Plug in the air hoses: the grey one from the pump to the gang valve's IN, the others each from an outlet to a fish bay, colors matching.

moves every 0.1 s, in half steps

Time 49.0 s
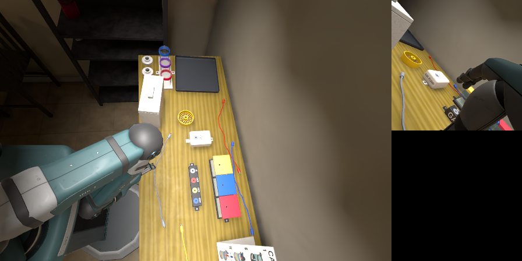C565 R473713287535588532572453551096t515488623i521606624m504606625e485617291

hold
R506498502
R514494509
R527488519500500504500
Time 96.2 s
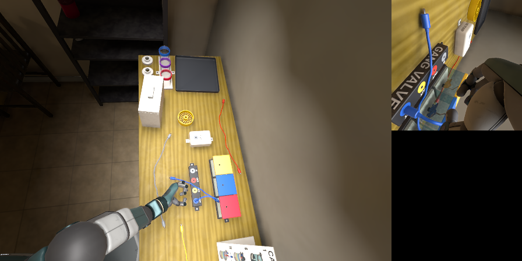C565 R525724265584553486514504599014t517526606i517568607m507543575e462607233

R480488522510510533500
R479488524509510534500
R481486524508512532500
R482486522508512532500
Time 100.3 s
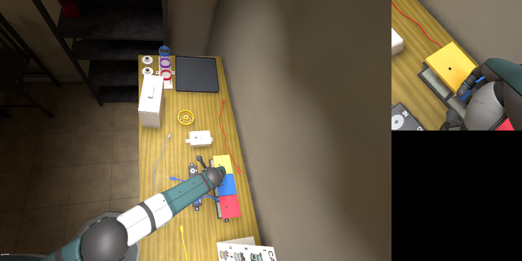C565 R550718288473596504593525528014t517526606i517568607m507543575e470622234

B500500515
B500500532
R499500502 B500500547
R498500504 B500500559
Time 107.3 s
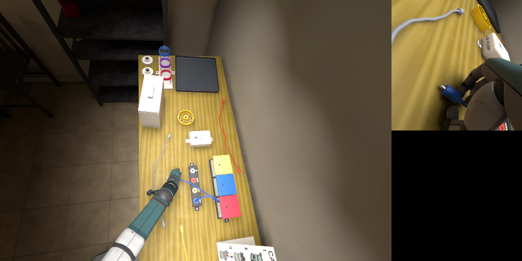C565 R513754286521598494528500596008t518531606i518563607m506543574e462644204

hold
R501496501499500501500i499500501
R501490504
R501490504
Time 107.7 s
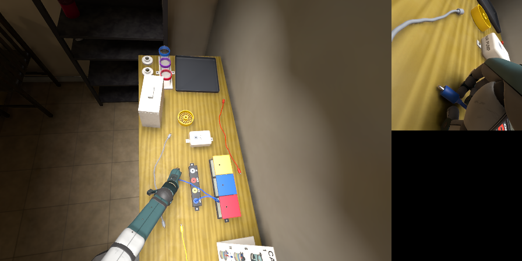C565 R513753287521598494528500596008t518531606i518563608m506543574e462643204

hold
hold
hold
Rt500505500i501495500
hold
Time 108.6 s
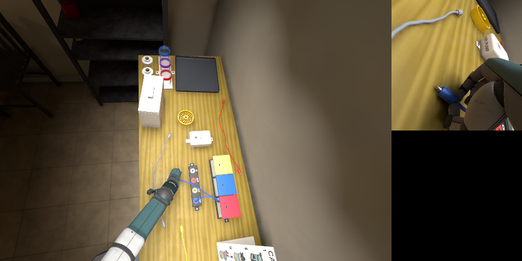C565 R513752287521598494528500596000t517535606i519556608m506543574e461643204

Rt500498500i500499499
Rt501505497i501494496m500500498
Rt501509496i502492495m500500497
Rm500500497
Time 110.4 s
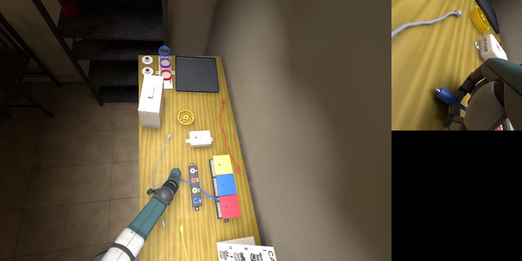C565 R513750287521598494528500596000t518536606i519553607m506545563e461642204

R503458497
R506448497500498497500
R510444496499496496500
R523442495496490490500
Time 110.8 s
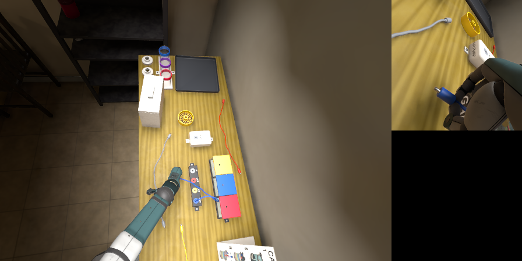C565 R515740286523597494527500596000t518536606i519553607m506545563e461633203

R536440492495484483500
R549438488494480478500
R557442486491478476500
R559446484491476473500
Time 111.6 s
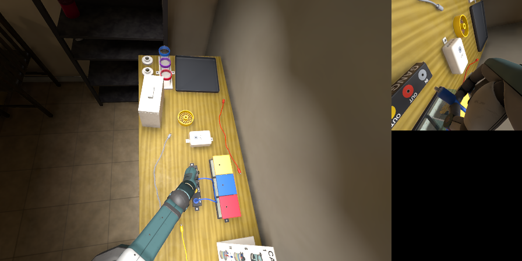C565 R538716281557582495497508600000t518536606i519553607m506545563e465622196

R560448486489480470500
R554452485489482473500
R549460485488484475500
R537468490491488481500
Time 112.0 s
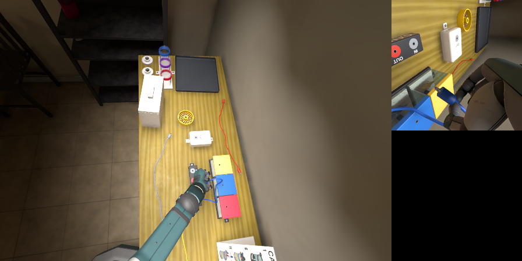C565 R550705278573568499485518597000t518536606i519553607m506545563e467620193

R526478493494492487500
R514488495496496493500
R506494497
R501498499
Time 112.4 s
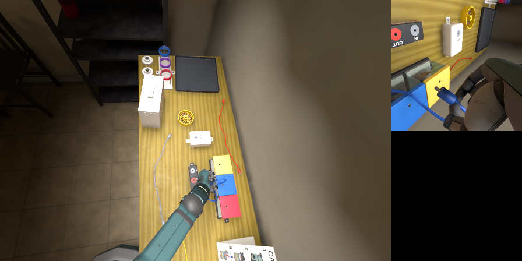C565 R554702278577564500482522596000t518536606i519553607m506545563e468620192

hold
hold
R504502502502500496500
R510502502505500493500
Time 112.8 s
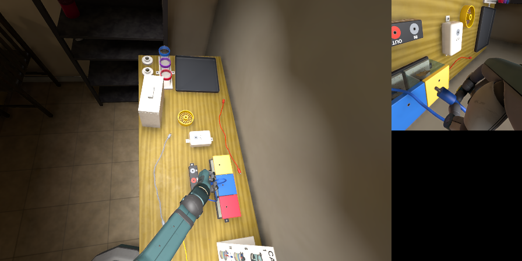C565 R554702278578562500482522596000t518536606i519553607m506545563e468620192

R518506499509498486500
R527508500514498479500
R533512500517498474500
R537512502518498470500
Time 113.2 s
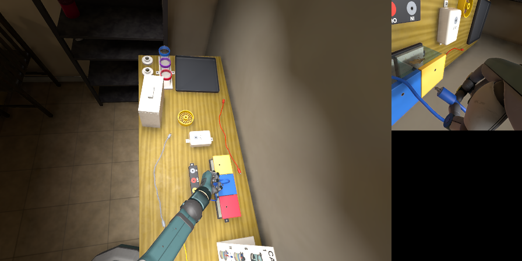C565 R561703278587549507484514598000t518536606i519553607m506545563e470623192

R540514502520498466500t501511494i502490494
R538516500520500466500t501512493i502489493
R538516500518500467500t502514492i503487492
R534516502517500468500t502515491i503486491
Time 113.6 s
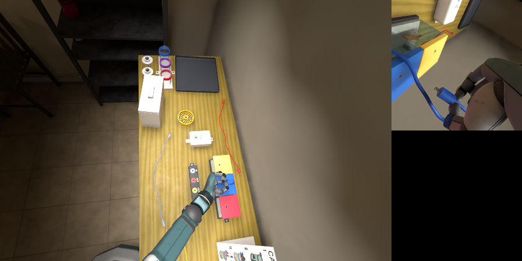C565 R570705279596525513486504599000t518536606i519552607m506545563e474633192

R527526500515500472500t502517490i503485490
R518532499511500479500
R507532499508500488500
R500526500505500493500
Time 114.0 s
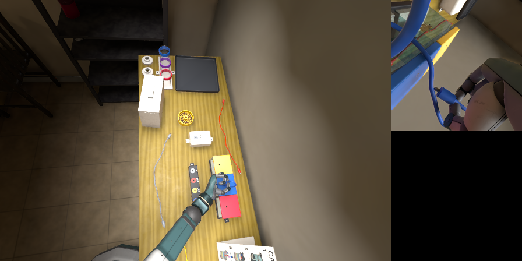C565 R573711279598512514486498599000t518537606i519552607m506545563e476647193

R499516499t502517490
R499506499501500499500
hold
hold
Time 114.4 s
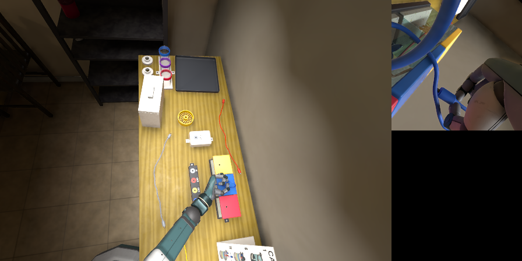C565 R573712278599510514486498599000t518537606i519552607m506545563e476649193

R499510501501500501500
R499518501504500502500
R500522500506500503500
R499518499506500503500
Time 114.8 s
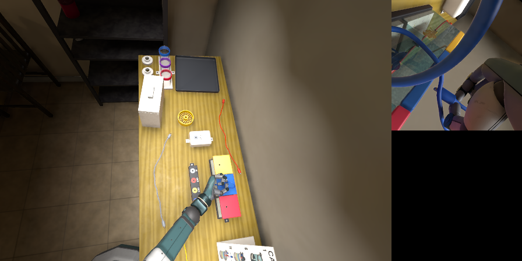C565 R573716278598512514487495599000t518537606i519552607m506545563e476653193

R499516499
R499510501
R499508501
R500508500
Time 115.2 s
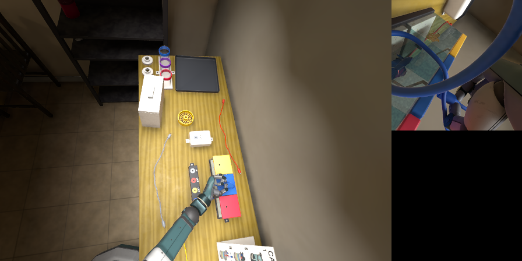C565 R573718278598512514487494599000t518537606i519552607m506545563e476655193

R500508500
hold
hold
hold
hold
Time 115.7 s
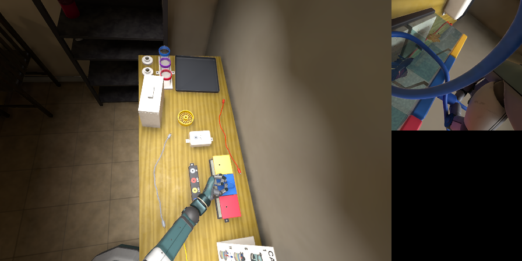C565 R573718279598512514487493599000t517537606i519552607m506545563e476656193

R500508500
R500510500
R499510499
R499510499500500500500
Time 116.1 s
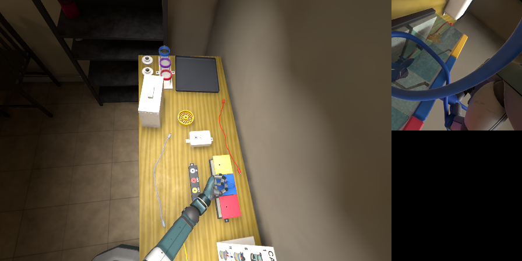C565 R573719279598512514487493599000t516537605i519552607m506545563e476657193

hold
hold
R497510497497500503500
R496512496496500504500
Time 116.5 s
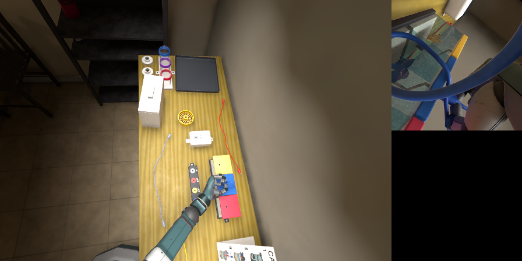C565 R573719278598512514487493599000t516537605i519552607m506545563e476656193

R495514494494500505500
R495516494494500505500
R496520496
R499518499
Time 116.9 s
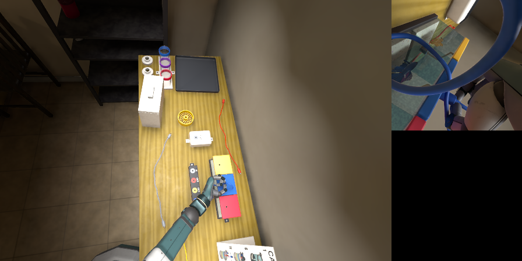C565 R572720278598515514487496599000t516537605i519553608m506545563e476654193

hold
hold
R499520499
R499522499
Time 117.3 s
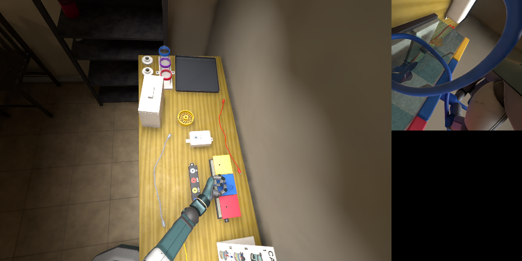C565 R572720278598515514487495599000t516537605i519553608m506545563e476655193

R499524499
R499528499
hold
R499526499496500501500
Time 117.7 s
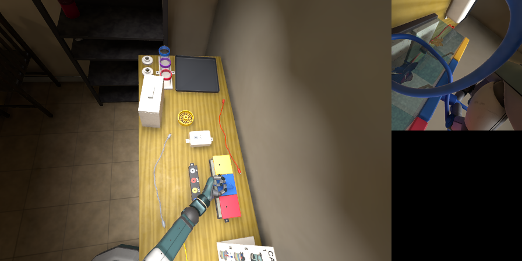C565 R572720278598515514487495599000t516537605i519553608m506545563e476656193

hold
hold
R500530497
R500532497
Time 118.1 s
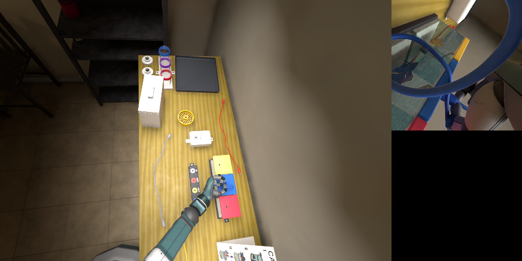C565 R572720278598515514487495599000t516538605i519553608m506545563e476656193

hold
hold
R497528497
R497524497
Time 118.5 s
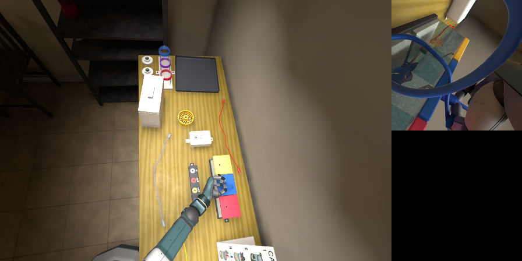C565 R572720278598515514487495599000t516538605i519553608m506545563e476656193

R500518497t504517490i504483488
R500512497
R499508496
R497502497
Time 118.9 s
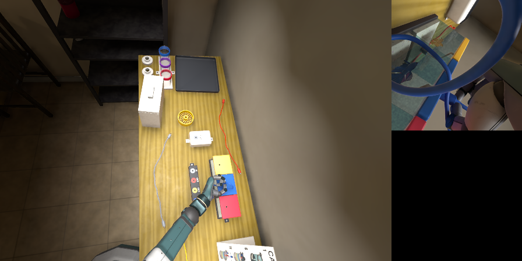C565 R572720278598516514487496599000t516538605i519553608m506545563e476654193

R499498499
R501496499
hold
R499496499
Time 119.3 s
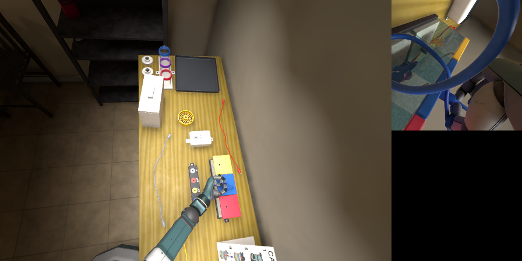C565 R572720278598516513487497599000t516538605i519553608m506545563e476653193

R499496499
hold
R499498499
hold
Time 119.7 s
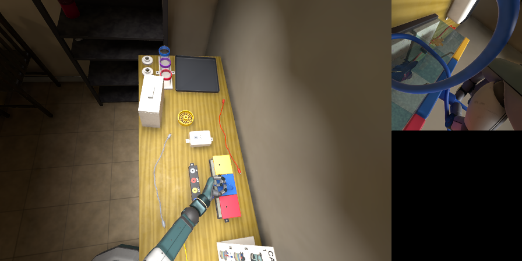C565 R572720278598516513487497599000t516538605i519552608m506545563e476653193

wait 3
Rt503512494i503489492m500500501
Rt502501498i500501497m500499505
Rt501492501i498513500m500499510
Rt500489502i498514500
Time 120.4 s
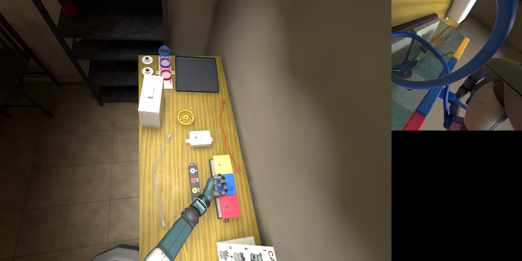C565 R572719277598515513487496599003t518534605i518560607m507543570e476653193

R499500501t500488503i498513500
Rt500494501i499505500m500500502
Ri500501500m500500502
Rt500500499
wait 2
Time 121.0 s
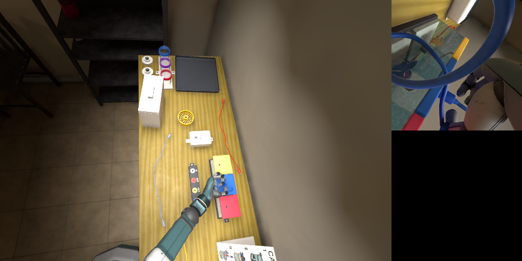C565 R572720278598516513487497599015t517526606i517568607m506543575e476653193

R492496497
R482490495500498500500
R468480486
R459472475
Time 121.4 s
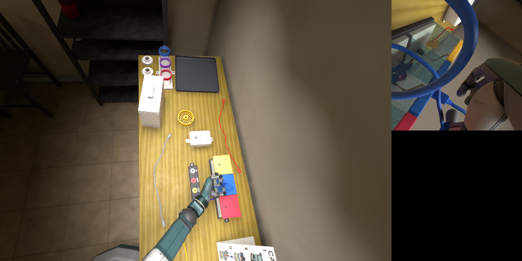C565 R568718276598516514486497599015t517526606i517568607m506543575e476647194

R463472474
R475480479500500500500
R489490488
R497496494
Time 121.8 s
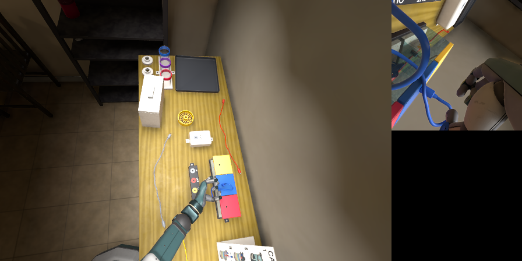C565 R562713272598516515485497599015t517526606i517568607m506543575e474636193

hold
hold
R501498499501500504500
R499498496504502507500
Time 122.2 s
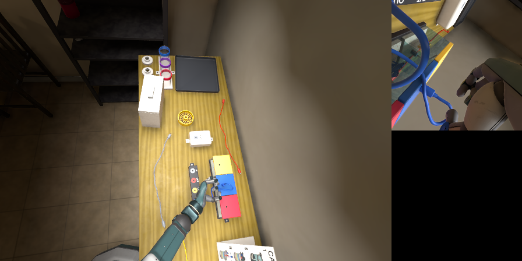C565 R562713272597517515486496599015t517526606i517568607m506543575e474636193

R498496491508502515500
R495496488509504522500
R492494483511506527500
R492492480514508530500
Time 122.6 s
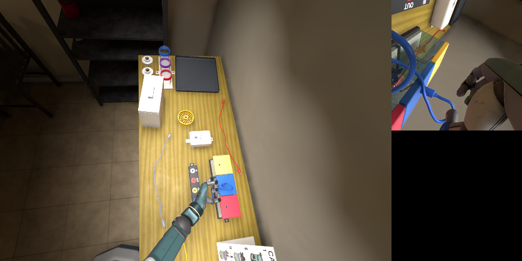C565 R561713269594530513490488599015t517526606i517568607m506543575e474631191

R494494478514510533500
R494494478514510533500
R492492480514510533500
R492492480516512532500
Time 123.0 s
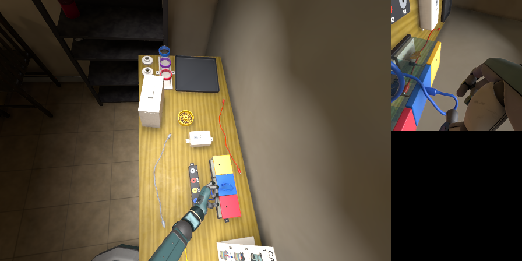C565 R559712265585551511502476597015t517526606i517568607m506543575e473623189

R494494481516512532500
R495494480513512532500
R494494478513514532500
R491496478514514530500
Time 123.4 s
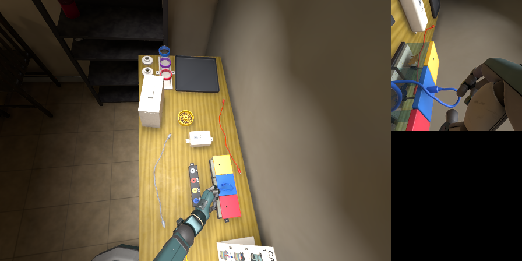C565 R557712260572568510518468593015t517526606i517568607m506543575e473617186

R490498477514516530500
R488502475514516530500
R487504474514516530500
R484510471513518529500
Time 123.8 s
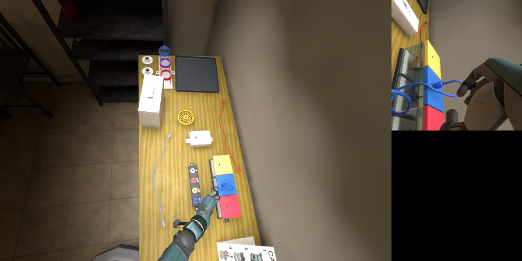C565 R553712255556582511536464586015t517526606i517568607m506543575e472613183

R482514468513518529500
R476520465513520529500
R473524462514520528500
R472528461514520528500
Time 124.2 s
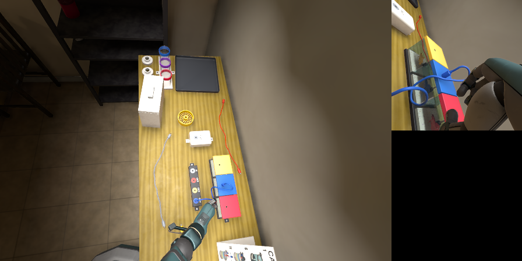C565 R548717248540591513555465576015t517526606i517568607m506543575e472609181

R469532458511520527500
R468534456511522527500
R468534456513522526500
R467534457513522526500
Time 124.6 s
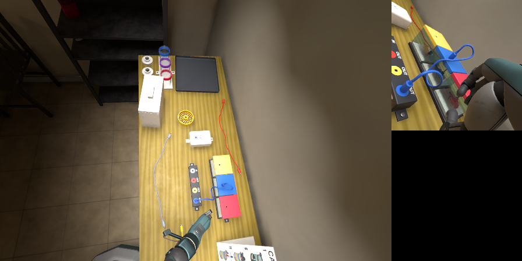C565 R540724239523596517573471562015t517526606i517568607m506543575e472608179

R468534459513524526500
R468536459510524526500
R468536456510524526500
R467534455512526525500
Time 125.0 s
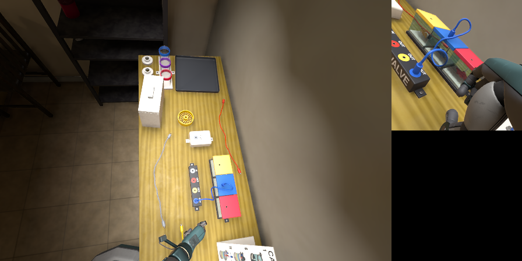C565 R533732230508597523587482546015t517526606i517568607m506543575e474608177

R467534457512526525500
R468534459510524523500
R471530462508522520500
R476526468508520517500
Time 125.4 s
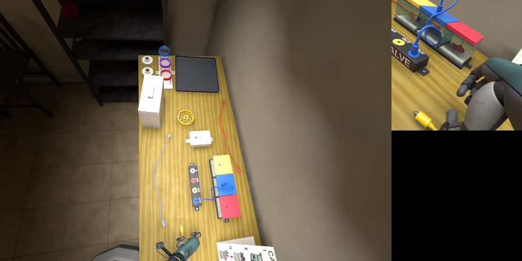C565 R525739222497595530596494527015t517526606i517568607m506543575e475609176

R484518477505514512500
R489512485504508507500
R493506493501504504500
hold
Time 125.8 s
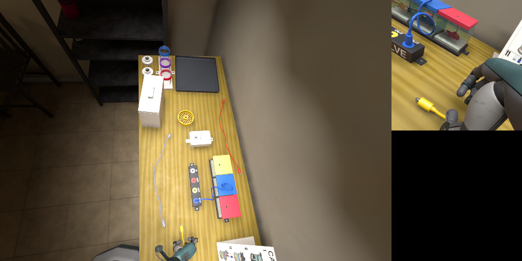C565 R522742218493594533598500520015t517526606i517568607m506543575e476610176

hold
R500508508500498500500
R498518515500496500500t500504499i500497499m500500499
R496528522500494500500t500501500i500499500
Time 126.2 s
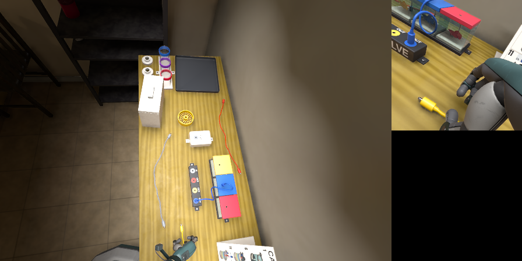C565 R522744220493594533598500521014t517527606i517567607m506543574e476611177

R496534525499494499500t500505499i500496499m500500498
R498534521t500499500i500500501m500500501
R497532514500498500500t500503499i500496499m500500499
R498528507500498500500t500499501i500501501m500500501
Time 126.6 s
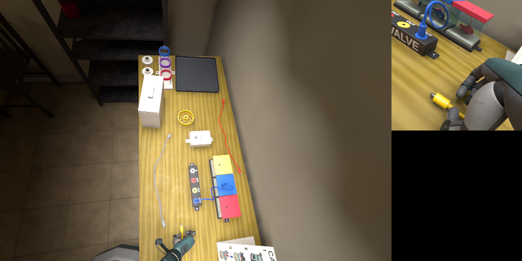C565 R521751224492594532597500524010t517529606i518565607m506543574e478618181

R500520503
R500512500
hold
hold
